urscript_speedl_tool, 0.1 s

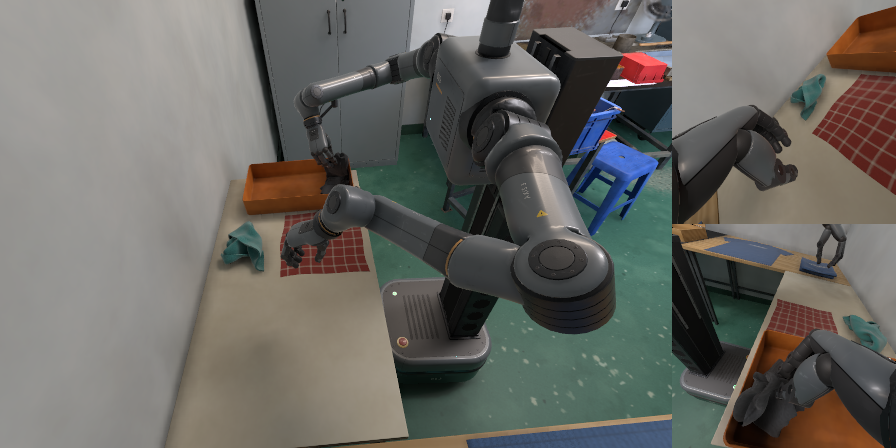R -40 672 977, 40 91 7, -11 12 -99, 4, tips 11 32 124, 24 49 125, 6 55 127, -13 47 121. L -92 607 496, 0 100 0, 97 0 -24, 28, tips 16 -25 123, 26 -69 125, 6 -69 125, -15 -70 121. Base. Camera 780, -3 71 70, 100 4 0

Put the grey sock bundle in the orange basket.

speedl(in_tool([-0.005, 0.059, 0.027, 0.28, -0.15, 0.05]), a=5) # right
rq_move(255) # right
set_thumb([0.000, 0.000, 0.000]) # right
set_index([0.000, 0.000, 0.000]) # right
set_middle([0.000, 0.000, 0.000]) # right
set_ring([0.000, 0.000, 0.000]) # right
speedl(in_tool([0.000, 0.000, 0.000, 0.00, 0.00, 0.00]), a=5) # left
rq_move(179) # left
set_thumb([0.000, 0.000, 0.000]) # left
set_index([0.000, 0.000, 0.000]) # left
set_middle([0.000, 0.000, 0.000]) # left
set_ring([0.000, 0.000, 0.000]) # left
set_base([0.000, 0.000, 0.00])
